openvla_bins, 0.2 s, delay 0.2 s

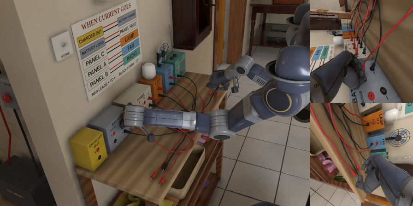R 315 -69 1430, 22 43 88, -95 -10 29, 9, tips 18 30 106, 18 64 108, 6 44 74, -10 41 66, -21 39 60. L -126 85 1187, -60 41 69, -50 48 -72, 1, tips 20 -35 106, 19 -57 107, 6 -45 62, -10 -43 56, -22 -42 50. Base. Camera 757, -7 -85 -52

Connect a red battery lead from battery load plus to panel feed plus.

128 128 128 128 128 128 22 128 128 128 128 128 128 128 128 128 128 128 128 128 128 128 130 129 128 128 128 128 0 128 128 128 128 128 128 128 128 128 128 128 128 128 128 128 128 128 128
